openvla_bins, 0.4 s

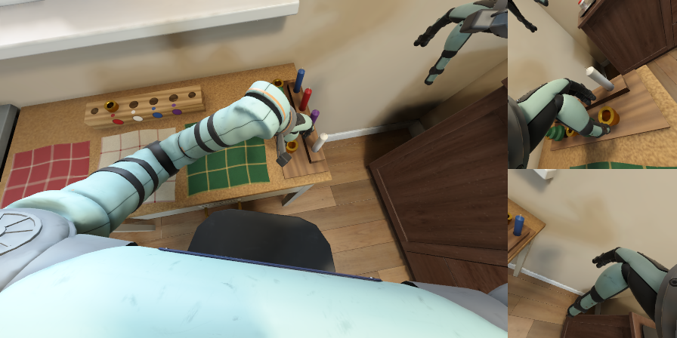R 337 -215 350, 3 32 95, 12 -94 31, 81, tips 13 -10 103, 18 89 104, 3 90 105. L 107 -77 471, 3 31 95, -85 50 -14, 50, tips 12 -8 105, 18 -70 105, 3 -71 105. Base. Head 7 59. Camera 1258, -3 -31 -95

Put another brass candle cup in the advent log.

128 128 128 128 128 128 255 128 128 128 128 128 128 128 128 128 128 130 131 128 128 128 160 128 128 128 128 128 128 128 128 128 128 128 128 128 128
